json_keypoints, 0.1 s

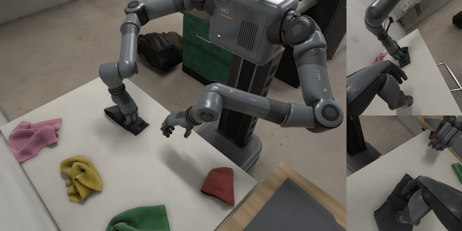R 566 -204 163, 3 -41 -91, -8 91 -41, 43, tips 16 17 124, 26 77 125, 6 77 125, -15 77 121. L 512 59 215, 0 -1 -100, -32 95 -1, 43, tips 17 -17 124, 26 -76 125, 6 -77 125, -15 -77 121. Base. Camera 941 459 953, -47 -47 -74, -71 71 0
{"right": {"points": [563.2, -155.1, 272.3, 568.7, -232.7, 175.6, 563.9, -175.4, 149.9], "thumb": [16.5, 17.2, 123.5], "index": [26.2, 76.5, 124.8], "middle": [5.6, 76.9, 124.5], "ring": [-15.3, 76.8, 120.9]}, "left": {"points": [512.2, 60.2, 334.7, 502.2, 89.1, 214.5, 522.6, 29.3, 215.0], "thumb": [16.6, -16.8, 123.6], "index": [26.2, -76.4, 124.7], "middle": [5.6, -76.7, 124.7], "ring": [-15.2, -76.7, 121.5]}, "base": [0.0, 0.0, 0.000]}

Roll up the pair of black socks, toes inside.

{"right": {"points": [563.9, -158.8, 280.5, 569.2, -233.7, 181.1, 563.9, -171.8, 156.6], "thumb": [16.5, 14.1, 123.5], "index": [26.2, 79.5, 124.8], "middle": [5.6, 79.9, 124.5], "ring": [-15.3, 79.8, 120.9]}, "left": {"points": [512.2, 60.0, 334.8, 502.3, 88.8, 214.5, 522.6, 29.1, 215.1], "thumb": [16.7, -16.6, 123.6], "index": [26.1, -76.6, 124.7], "ring": [-15.1, -76.9, 121.5]}}
